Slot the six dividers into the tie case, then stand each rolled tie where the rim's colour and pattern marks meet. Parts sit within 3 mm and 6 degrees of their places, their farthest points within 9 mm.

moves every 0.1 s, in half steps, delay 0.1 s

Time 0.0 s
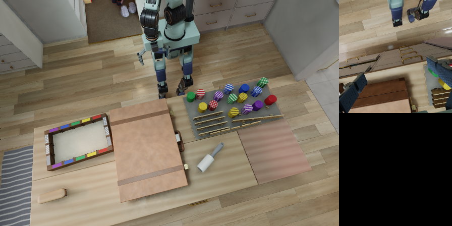C568 R479707419500600500596500529138e500603497

hold
R513502493500498500500
R533506482498494499460
R559512470496490499460
R579516459493486497460
R588518453493482497460
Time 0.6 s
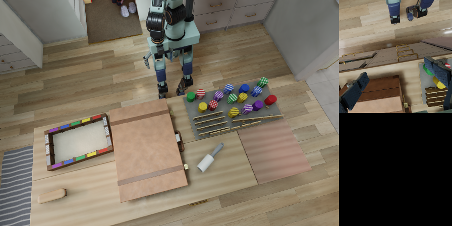C568 R488709414500600497594501534124e501603495

R592520452491478496460
R596522453488474493460
R594520456488470491460
R594520454488470491460
R596520453488470491464
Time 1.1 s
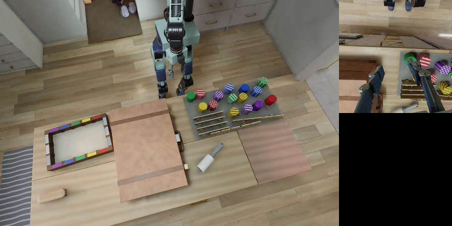C568 R514715400507599490583500556053e510603486

R598522453488470491500
R596522453489472490500
R592520454492478492500
R588518455492482492500
R576516464494486493500
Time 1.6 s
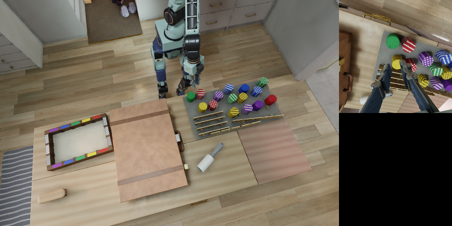C568 R540721387517597484567500574024e522606475

R555512473497490495500
R531506483
R511502493
R502500500
hold
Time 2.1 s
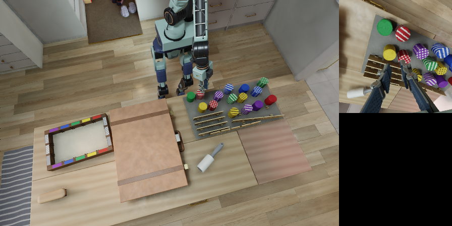C568 R551724382521596484562500578024e528610468

hold
B501498503
B505491509
B509483517
B513476524
B515472529
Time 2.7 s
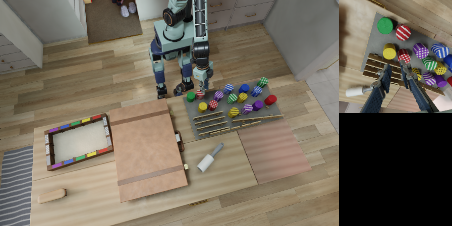C568 R551723381521596484560500580024e526609466

B515471531
B515473529
B513477524
B509483518
B504492509
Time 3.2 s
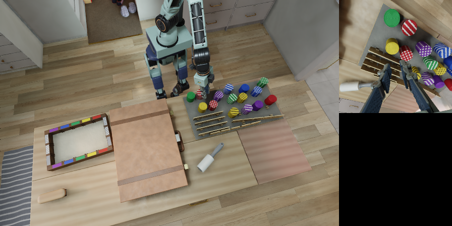C568 R552723374523596486551500586024e518609456

hold
hold
hold
hold
hold
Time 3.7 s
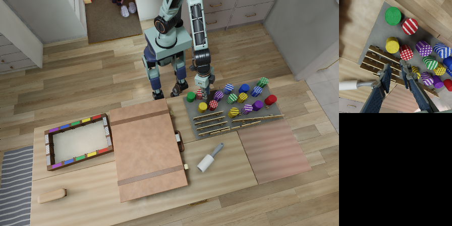C568 R553723373523596487550500587024e517609454

R504500499
R521500493500498498500
R542500486500494498500
R567498478497490497500
R586498472497486495500
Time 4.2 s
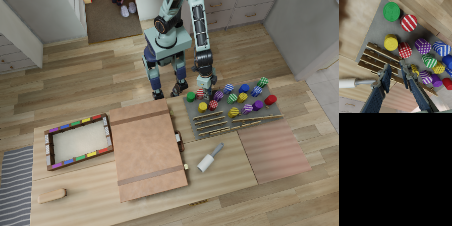C568 R557723371524596487548500588024e519611453

R594498470496482493500
R596500470496480491500
R598498469495478489500
R595498468495476489500
R596500470497472486500
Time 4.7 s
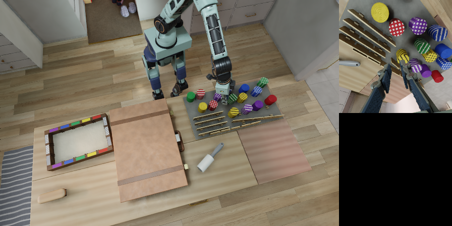C568 R582723363533594489532500595024e529618443

R598500469497472486500
R597504467497474486500e534554451
R596512470499474486500e535562449
R594524470499476488500
R588536471499480488500
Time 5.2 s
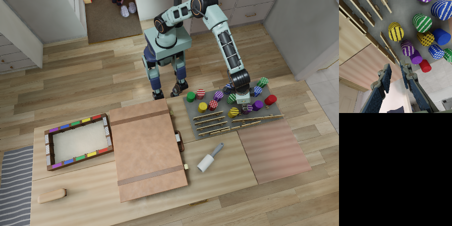C568 R609724355544590497507499600024e538633429

R579546476498484490500
R564552477498488492500
R543550484499492494500
R519542492499496496500
R506522499499498496500
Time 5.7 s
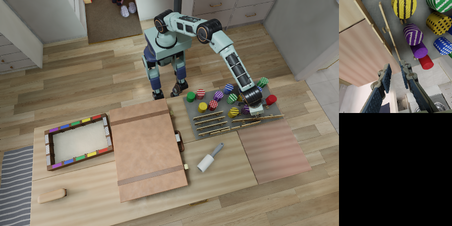C568 R628736348550587504492499600024e546654417

R502506500
hold
hold
R501522504500500500489
R504542509500498500500
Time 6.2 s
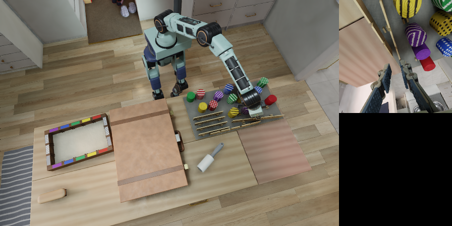C568 R629739348551586504491500600024e546656415

R504550509500496500500
R504548507
R502550508500498500500
R503548505
R500546502
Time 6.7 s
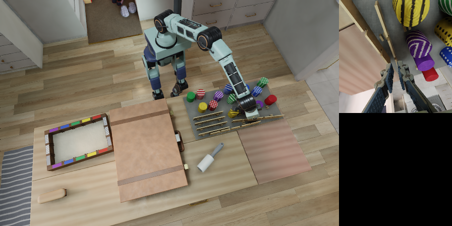C568 R630753350551586506489500599013e547661414

R500544500
R500538500
R500532500
R500522500
R500514500
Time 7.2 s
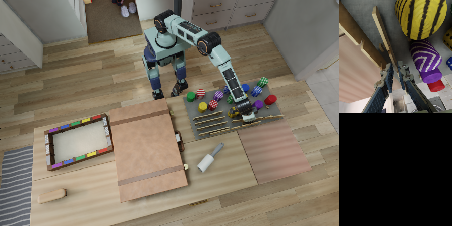C568 R630764350551586506489500599013e548667412

R500504500
hold
hold
R500500500500500500487
hold
hold
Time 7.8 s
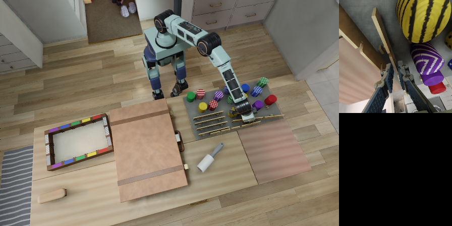C568 R630765350551586506489500599011e548668412

hold
R500496500
R500480500e506490509
R500458500
R500434502
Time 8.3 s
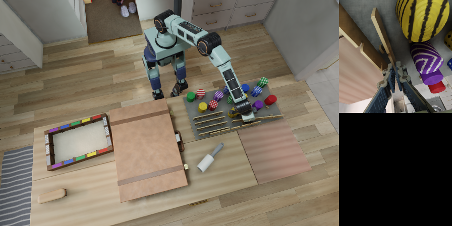C568 R630763350551586506489500599004e549667412

R496420499
R477426497500504500500
R452442495500512500500
R424452491500516500500
R407456487500518502500
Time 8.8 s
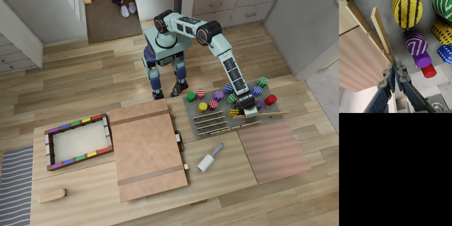C568 R625745350551586503493501600004e545653417

R401464488502520501500
R398466487502522501500
R398468487500522500500e456444524
R398470487500522500500
R396472487500524502500
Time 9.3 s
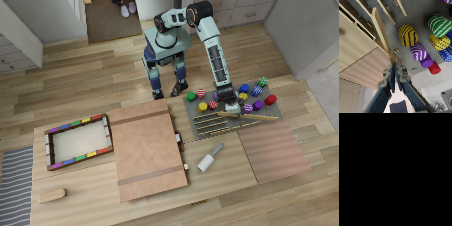C568 R598735347551586493513500599004e531633423

R396472485500526502500
R396472485500528502500
R396472485502528501500
R396474485502530500500
R396478485500532500500
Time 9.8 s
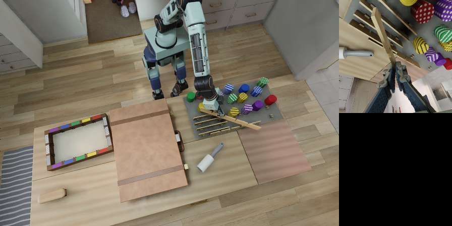C568 R569727343547586480538500593004e519622430

R394478486500534502500e476474530
R394478486500536502500e482478529
R400482486500536502500
R400484486500536500500
R402484486500536500500
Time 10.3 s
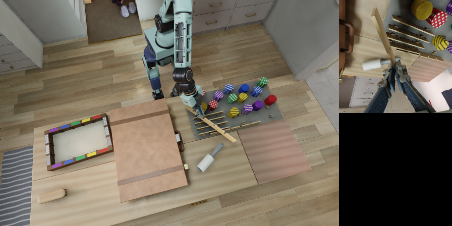C568 R540721340539586466566500575004e511615438

R405486487500536500500
R407488489500536502500
R407488489500536502500
R411488488500536500500
R411490488500538500500
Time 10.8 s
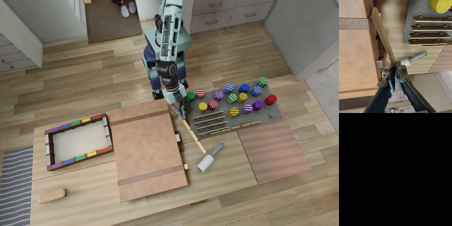C568 R513717337525586455587500549004e507612443

R411490490500538502500
R411490490500536502500
R411490490500536500500e509504494
R409492488500536500500
R411492490500536502500
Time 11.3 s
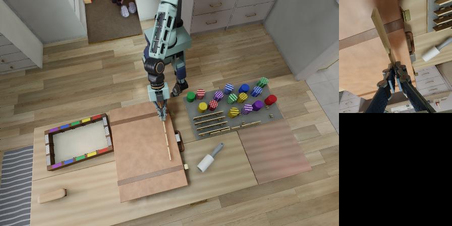C568 R488714334508586450599500515004e506612443

R409490490500538502500
R409490490498538500500
R407490491498536500500
R403490490500536502500
R403492490500536502500
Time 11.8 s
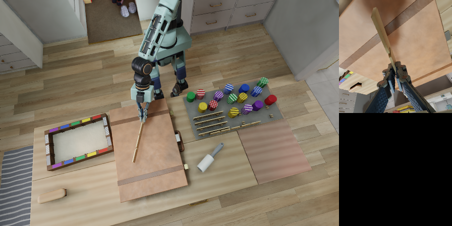C568 R463712332490586450598500480004e508615437

R401492488499538502500e508530453
R395492489498538500500e504536448
R395494489500536500500
R391498490500534500500
R391502490499534502500
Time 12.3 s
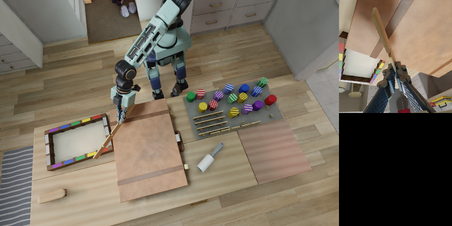C568 R435709329474586457585500447004e508623424

R391506490499532502500
R393510490499530502500
R393516490498528500500
R395524489498526500500
R397534491499526502500e440568452
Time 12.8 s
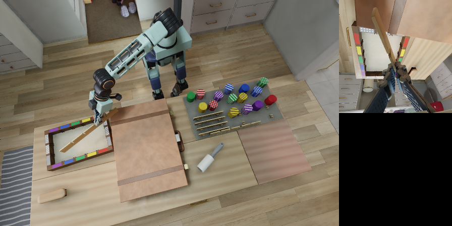C568 R405712327462586467566500425004e496637409

R404544492499524502500e441572458
R408554493499522502500e434574464
R418564492498520500500
R431578493498520500500
R450588495499518502500
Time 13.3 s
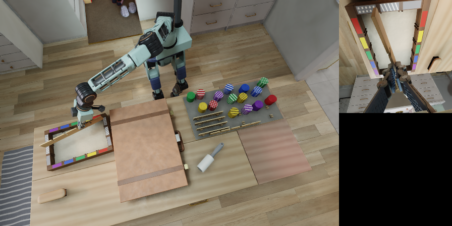C568 R379725325455586477547501412004e477657398

R469588497499516502500
R485572497499514502500
R494548499498508500500
R500524500
hold
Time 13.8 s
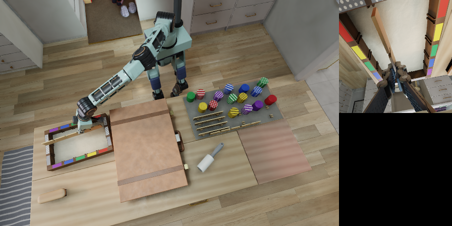C568 R371746325452586483534500406004e469674395

hold
R502500500
R500502502
R496510507500502502500
R491518514
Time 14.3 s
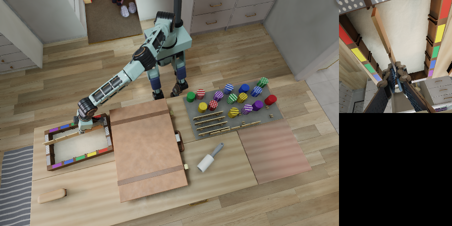C568 R371747325452586483533500406004e469674395

R491524516
R494524512500502500500
R497522507
R499520502
R500522500
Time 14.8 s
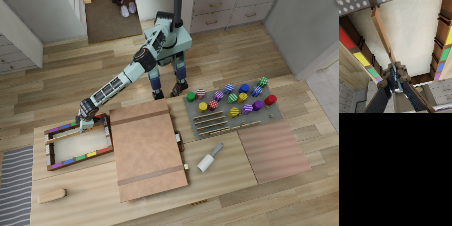C568 R369754328451586484532500405004e470675394

R500530500
R500538500e503526495
R500540500
R500536500
R500528500
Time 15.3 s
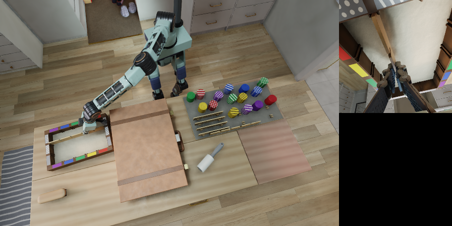C568 R369763328451586484532500405004e469681393

R500516500
hold
hold
R500502500
hold
hold
hold
R500500500500500500500
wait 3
R500500500500500500513
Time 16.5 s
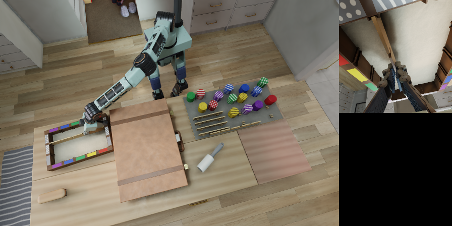C568 R369765328451585484532500405004e469683393

hold
hold
hold
R500496500
R500482500
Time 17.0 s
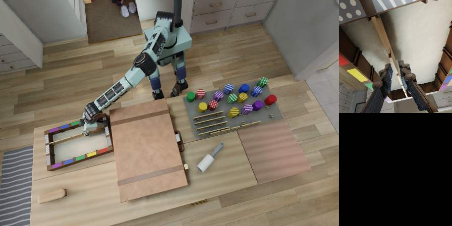C568 R369765328451585484532500405019e469683393

R502460501
R509434502501500498500
R518414500501500498505
R536410498501502496500
R557416499503502495500
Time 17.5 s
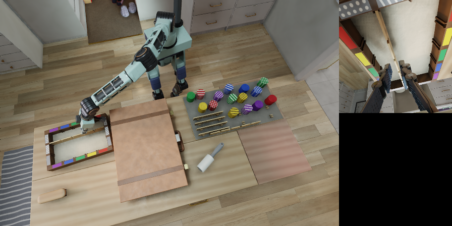C568 R372749328452586484532500405024e472674394

R575424497503502495500
R586436499503502495500e567456505
R592446497503502493500e570462508
R598452496503502493500
R600458497503502493500
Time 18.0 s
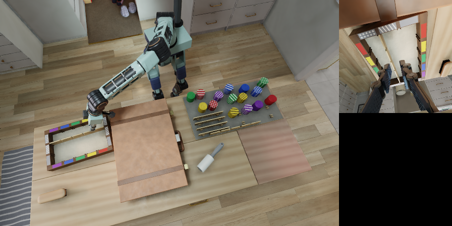C568 R394730327456589486531500405024e488660396

R602462499504502493500
R601468501504502491500
R603472501504502491500
R607476500504502491500e555484518
R607482500504502491500e553490516
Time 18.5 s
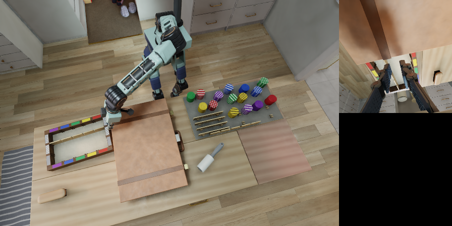C568 R423721327462592488529500404024e505650401

R609486499504502489500
R609490501504502489500
R605494500504502489500
R607496500506502488500
R609498501506502488500e539500516
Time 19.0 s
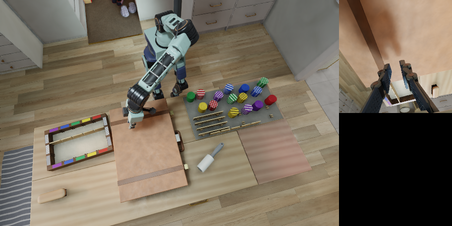C568 R452718326471595491528500404024e518646406

R611498501504502489500
R609498501504502491500
R607498502504502491500
R609500501502500491500
R607504500502500491500e534506515
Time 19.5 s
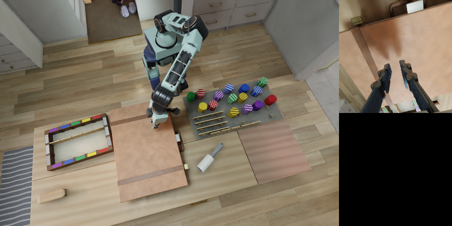C568 R483717326479598495526501403024e529646411

R605510500502502491500e531512511
R604522498502502491500e529514510
R602536499502502491500e530520505
R592548497503502493500
R579568494503500493500
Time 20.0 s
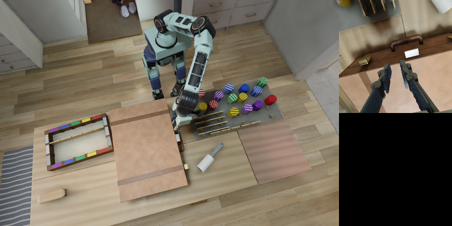C568 R511723326486599497525500403024e538649414

R566582493501500494500
R552590492501500494500
R539584491
R525568492499500496500
R518546496e509526494
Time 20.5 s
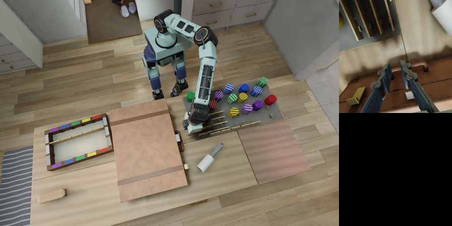C568 R527745324491600498525501403024e543660411

R508522498
R502506500
hold
hold
hold
B501503500
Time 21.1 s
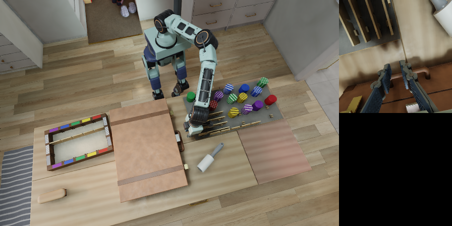C568 R528750323492600498525500403024e544663410

B502509500
B503515501
B503520501
B504524501
B505529502
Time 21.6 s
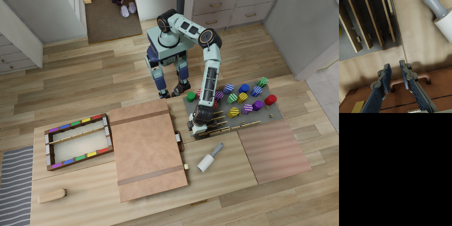C568 R534750325492600498525500403024e550663412

B506532502
B506534502
B507535502
B507535502
B506534502
